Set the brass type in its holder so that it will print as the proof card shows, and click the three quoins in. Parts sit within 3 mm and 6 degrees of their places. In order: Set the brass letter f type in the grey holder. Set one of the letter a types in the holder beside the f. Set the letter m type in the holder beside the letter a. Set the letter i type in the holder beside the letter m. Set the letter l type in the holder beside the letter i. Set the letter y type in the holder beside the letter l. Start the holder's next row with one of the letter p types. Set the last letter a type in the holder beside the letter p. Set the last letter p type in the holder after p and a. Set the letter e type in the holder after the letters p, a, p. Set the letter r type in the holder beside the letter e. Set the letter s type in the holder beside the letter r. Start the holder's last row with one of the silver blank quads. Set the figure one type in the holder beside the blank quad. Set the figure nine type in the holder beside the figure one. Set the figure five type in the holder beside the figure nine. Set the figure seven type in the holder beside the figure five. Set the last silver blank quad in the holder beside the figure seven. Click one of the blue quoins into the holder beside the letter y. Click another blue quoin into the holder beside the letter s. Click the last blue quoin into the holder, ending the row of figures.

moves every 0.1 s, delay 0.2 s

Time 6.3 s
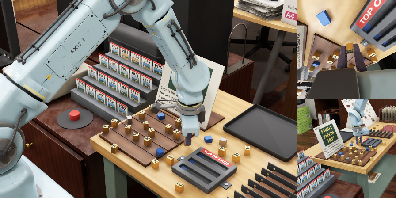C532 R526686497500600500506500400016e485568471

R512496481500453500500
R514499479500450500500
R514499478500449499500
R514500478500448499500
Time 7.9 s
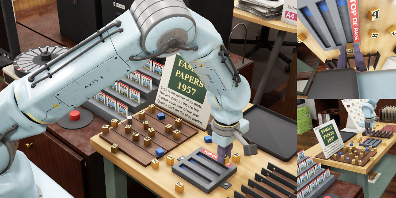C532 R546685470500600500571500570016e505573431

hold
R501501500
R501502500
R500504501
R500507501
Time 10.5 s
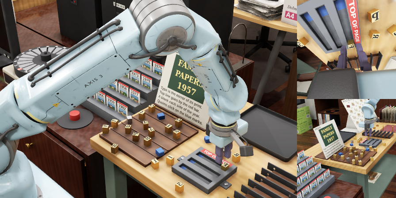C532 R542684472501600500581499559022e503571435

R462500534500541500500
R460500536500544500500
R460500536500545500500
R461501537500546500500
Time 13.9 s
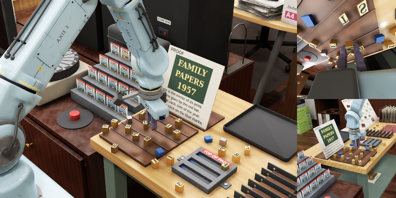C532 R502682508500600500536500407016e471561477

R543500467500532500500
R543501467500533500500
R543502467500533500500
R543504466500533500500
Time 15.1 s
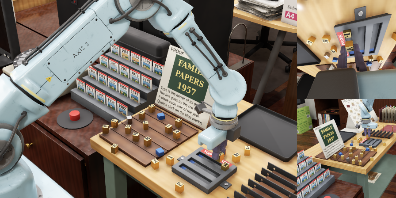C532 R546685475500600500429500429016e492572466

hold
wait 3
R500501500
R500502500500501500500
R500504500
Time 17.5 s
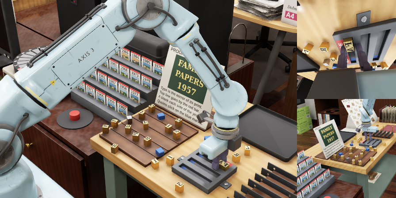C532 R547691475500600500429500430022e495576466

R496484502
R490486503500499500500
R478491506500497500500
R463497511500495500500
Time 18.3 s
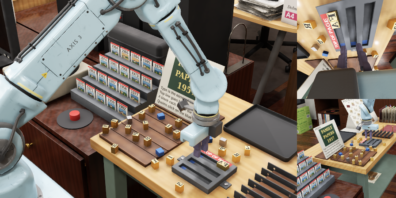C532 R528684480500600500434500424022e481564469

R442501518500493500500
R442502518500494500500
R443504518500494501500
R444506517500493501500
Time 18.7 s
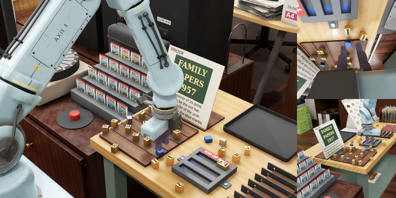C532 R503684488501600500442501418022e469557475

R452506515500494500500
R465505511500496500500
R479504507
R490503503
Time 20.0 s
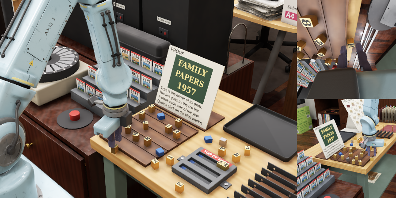C532 R476689495500600500452500412022e461558482

R499507499500500500490
hold
hold
hold
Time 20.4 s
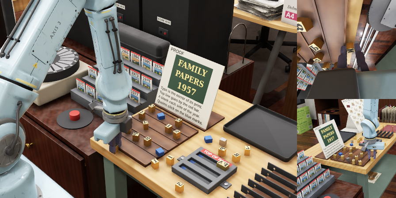C532 R476693495500600500452500412017e463561483

hold
R500497500500500500494
R501493500
R501484500500498500500
R503476499500495500500
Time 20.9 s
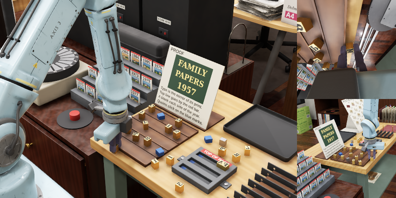C532 R476692495500600500452500412016e462560482

R509474497500487500500
R518479495499477500500
R527488493499466500500
R532495491500458500500
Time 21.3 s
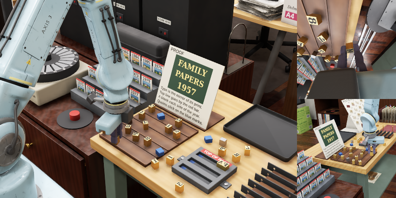C532 R479682494500600500465500406016e458553476

R535499490500454499500
R535500489500453499500
R534500489500454500500
R536500488500453500500
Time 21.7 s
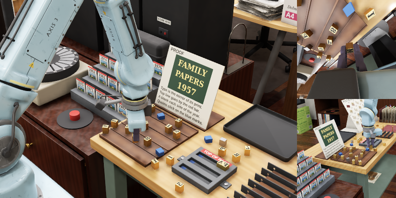C532 R493680490500600500528500404016e470554468

R536500488500454499500
R536500487500454499500
R537500486499453500500
R538501486500453500500
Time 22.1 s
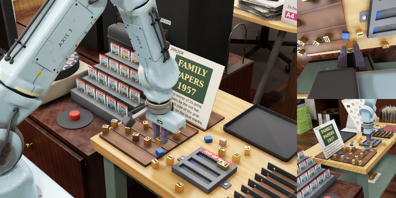C532 R509680485500600500584500445016e483557456

R538502487500453500500
R538503486500453499500
R538505487500454499500
R536507488500457500500
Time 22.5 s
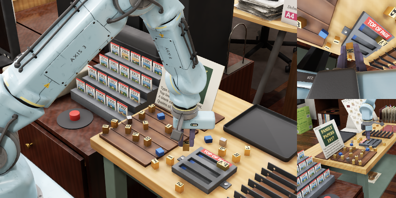C532 R525681480500600500599500514016e495563443

R528507491500467500500
R519506493500477500500
R510503497500487500500
R504501499
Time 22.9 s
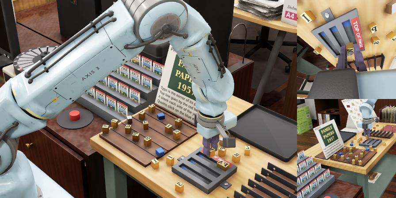C532 R539684475500600500576500565016e504571434

hold
hold
hold
R500501500
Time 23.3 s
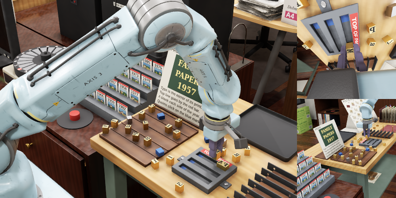C532 R541684475500600500571500571016e504572434

R500502500
R500505500
R500508500
R500509501
R500510501
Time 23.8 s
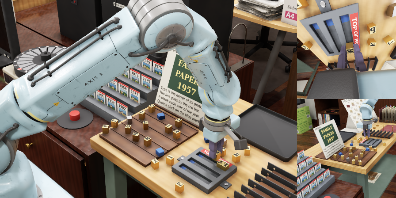C532 R541686475500600500571500570016e505573434

R501510500
R501509499
R501505498
R501502499
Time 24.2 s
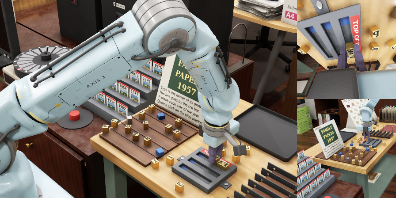C532 R541690475500600500571500570016e507576435

hold
hold
R501501499500500500510
R501502499500500500506
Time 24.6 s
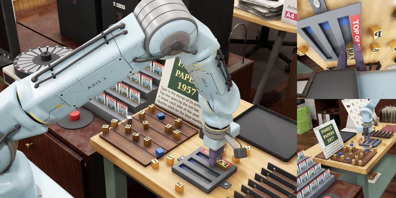C532 R541691475500600500571500570016e507576435

R500501500
hold
R500499500
R499497499
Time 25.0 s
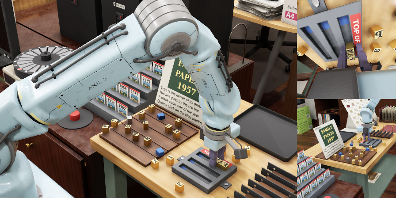C532 R541691474500600500571500570022e507577435

R498492499
R498487500500502500500
R494487502500509500500
R485490504500519500500
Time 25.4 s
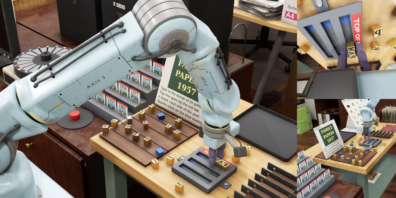C532 R541688474500600500572500570022e505574435

R476493506500529500500
R471498507500538500500
R467500508500544500500
R465501509500547500500
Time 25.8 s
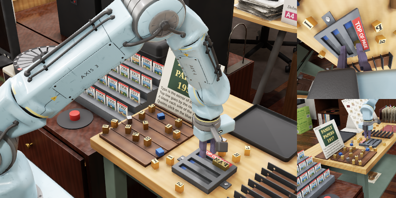C532 R532685476500600500594500535022e499567441

R466502509500547500500
R467503509500547500500
R471503508500541500500
R478504506501531500500
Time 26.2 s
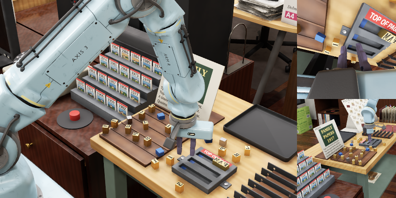C532 R517686480500600500594500465022e489561454

R487503504501519500500
R494502502500509501500
hold
hold
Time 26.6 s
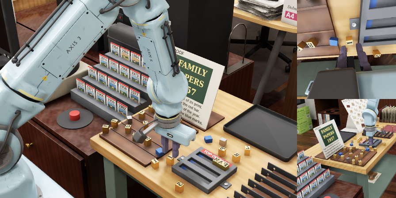C532 R510687482500600500577500437022e485560459

hold
hold
R500502500
R500505499
R500510499
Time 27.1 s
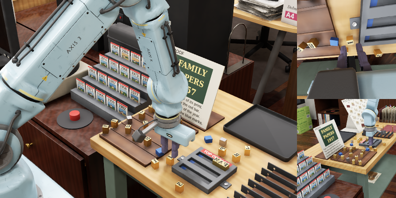C532 R510687482500600500578500437022e486561459

R501514500
R501512500
R501507500500500500490
hold
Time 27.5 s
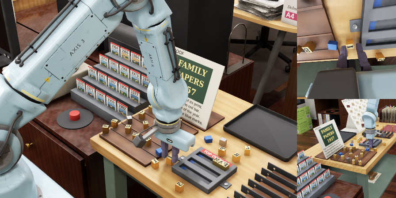C532 R510692481500600500578500437022e488564461

R500501500
hold
hold
R500498500500500500494
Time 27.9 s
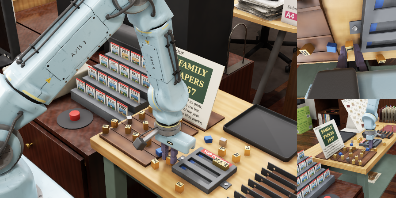C532 R511693481500600500578500437016e488565461

R500493500
R500485500500501500500
R502478500500504500500
R508477500500513500500
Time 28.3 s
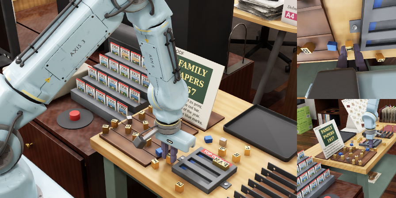C532 R511690481500600500577500436016e487563460

R514482500500522500500
R521490500500532500500
R526496500500540500500
R528499500500543500500
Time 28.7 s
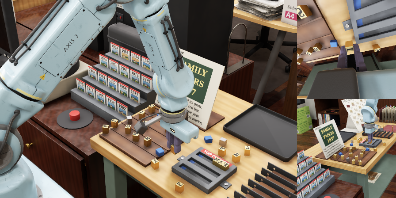C532 R516682481500600500554500416016e484559459

R528500499500543500500e506510507
R528501498501544500500e507511507
R529502497501544500500e507513510
R527503498500543500500
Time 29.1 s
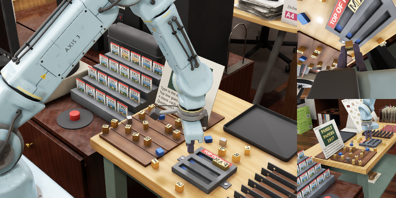C532 R529682481500600500490500400016e486563462

R526504498500540500500
R520504498501531500500
R513504498501521500500
R507502499500511500500
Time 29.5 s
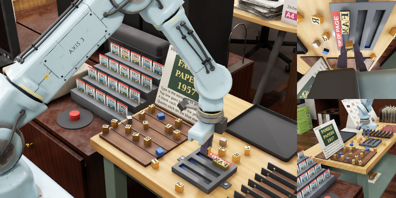C532 R539684480500600500437500423016e488569467

hold
R501500500
R500500500500500500500
hold
hold
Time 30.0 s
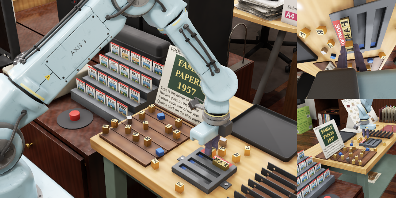C532 R541685480500600500429500429016e489571468

hold
R500501500
R500502500
R501504500
R501507500
R500509500
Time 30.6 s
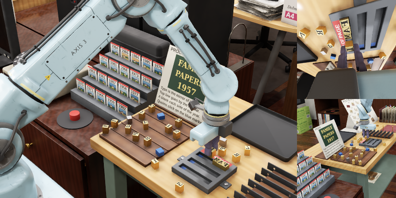C532 R541685480500600500429500429016e489571469

R500510500
R500510499
R501508499
R501505498
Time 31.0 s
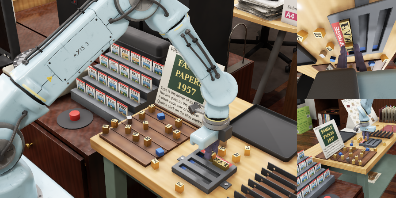C532 R541689480500600500429500429016e491574469

R501503499
hold
hold
R500501500500500500510
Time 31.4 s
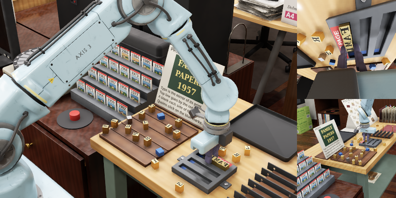C532 R542691480500600500429500429016e492575469

R500501500500500500506
hold
hold
R500498500
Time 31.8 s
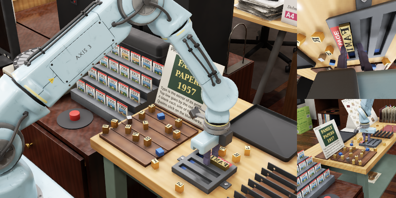C532 R542691480500600500429500429022e492575469

R501496500
R500492501500501500500
R498486502
R492483506500504500500
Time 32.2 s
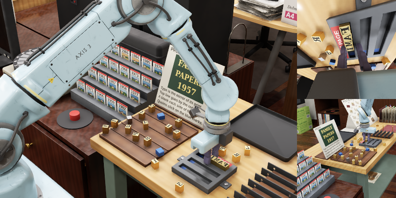C532 R542690480500600500429500430022e491574469

R484486512500509500500
R473492519500514500500
R464497525500518500500
R459499529500521500500
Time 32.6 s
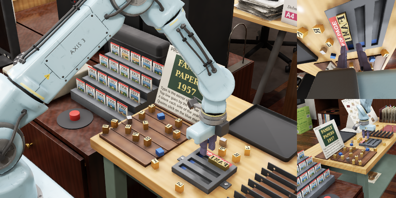C532 R537684483500600500422500437022e484569473

R458500530500522500500
R457500529500523501500
R457500529500522501500
R456500530500522500500
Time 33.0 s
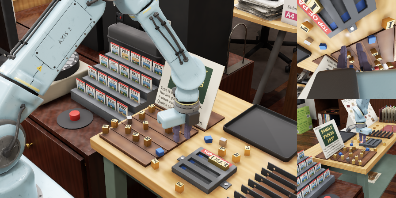C532 R519684495500600500406500465022e469566484

R456500530500522500500
R457501529500522500500
R457503529500522501500
R457504530501522501500
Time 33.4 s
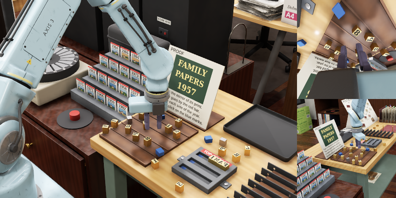C532 R500683508500600500400500498022e451566494

R458506529501521500500
R463506524500518500500
R473505517500513500500
R484504511500508500500
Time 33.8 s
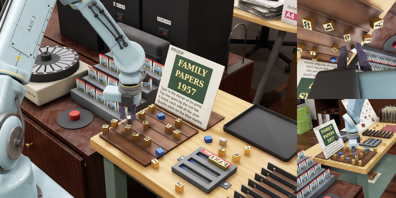C532 R481686520500600500405500530022e434569501

R493503505500504500500
hold
R500500500
hold
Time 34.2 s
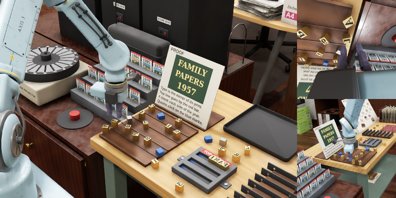C532 R475687524500600500409500540022e429570503

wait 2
R500499500
R500497500
R500494499
R500492498
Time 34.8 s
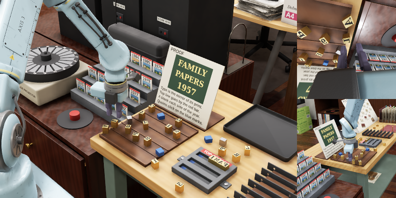C532 R475686524500600500408500540022e429570503

R500494496
R500498494
R501502494
R501503495
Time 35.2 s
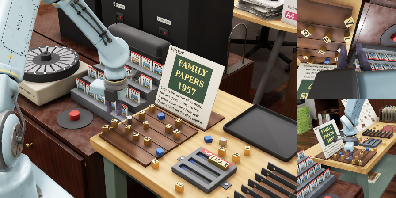C532 R475684522500600500408500540022e429568501

R501502497
R500501498
hold
hold
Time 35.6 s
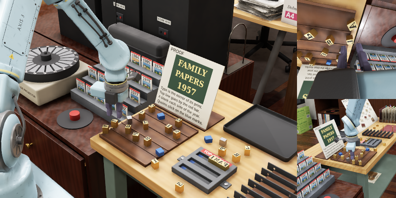C532 R475685521500600500408500540022e430568501

hold
R501502500
R501505500
R500511500
R499514500e509507504
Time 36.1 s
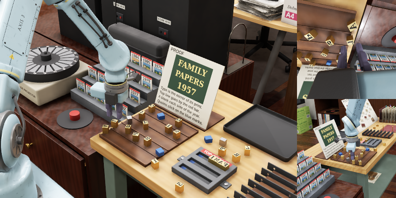C532 R476686521500600500408500540022e431568502

R499512500
R499507500500501500490
hold
hold
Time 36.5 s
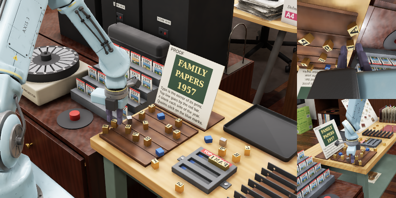C532 R475691521500600500409500541022e433571503

R500500500
hold
R500497500500500500494
R500493500
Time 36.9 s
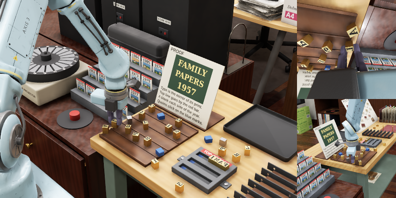C532 R475691521500600500409500541016e433571503

R501485499500499500500
R504479497500497500500
R514479491500493500500
R525483485500487500500
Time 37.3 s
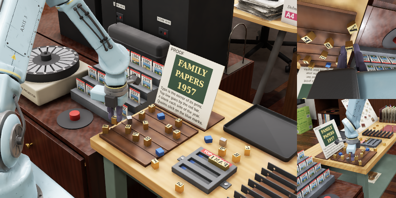C532 R476685520500600500408500539016e432567501

R537490478500481500500
R544496473500476500500
R549500470500474500500
R549500470500474500500
